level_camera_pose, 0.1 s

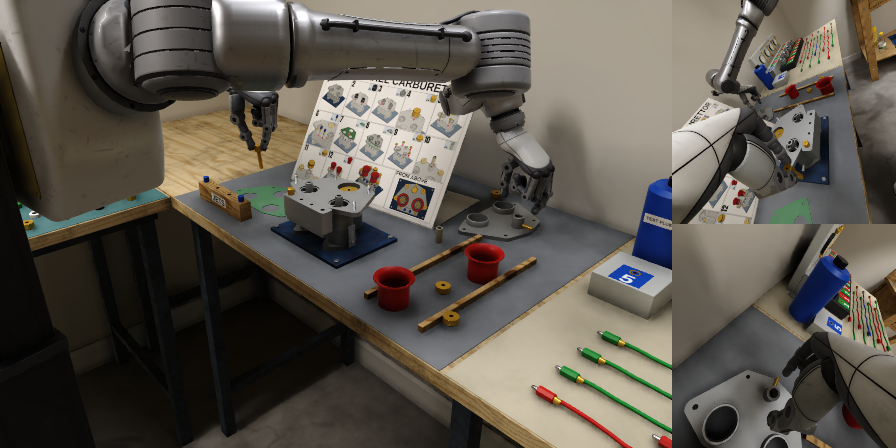R 360 468 1035, -9 98 18, 65 19 -74, 35, tips 13 16 134, 16 86 136, 6 47 80, -11 43 71. L -157 353 1065, 6 100 -1, -96 6 28, 3, tips 16 -35 134, 17 -60 136, 7 -48 70, -11 -46 62. Base. Camera 537, -1 45 89, 100 2 0
R590617509491598518565519426035t500500500i500500500m500500500r500500500 L461588516506600499404506528003t500500500i500500500m500500500r500500500 B500500500

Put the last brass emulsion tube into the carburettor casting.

Rm500500499 L470585507506600497410506543000t501490497i502510497
